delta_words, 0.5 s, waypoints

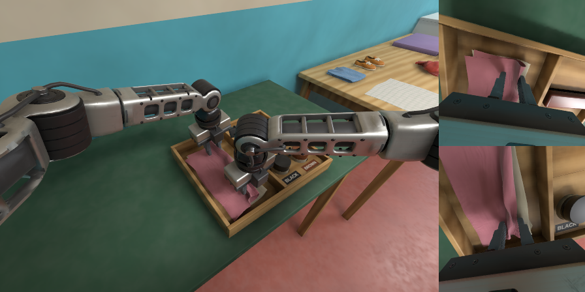R 76 441 307, 8 99 15, 82 -15 55, 26. L -19 442 451, 8 99 15, 82 -15 55, 26. Base. Camera 479, 0 69 72, 100 0 0

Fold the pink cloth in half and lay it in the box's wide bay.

R right 28 up 21 away 19 tipaway 0 L right 28 up 20 away 18 B500500500
